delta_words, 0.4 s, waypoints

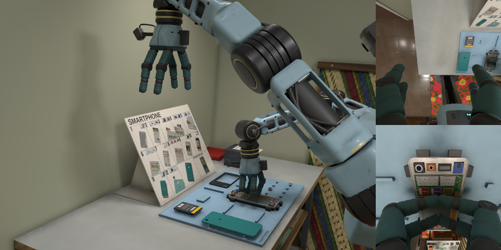R 239 471 1148, 15 99 -8, 47 0 88, 0, tips 19 -5 108, 19 7 108, -19 5 109, -19 -5 109. L -44 88 842, 0 100 0, 48 0 88, 112, tips 19 66 131, 19 -66 131, -19 -66 131, -19 66 131. Base. Camera 497, 1 21 98, 100 -5 0

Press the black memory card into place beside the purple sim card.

R right 125 up 8 away 102 cw 1 open 12t500490501i500508501m500509500r500491500 L right 1 up 1 B500500500
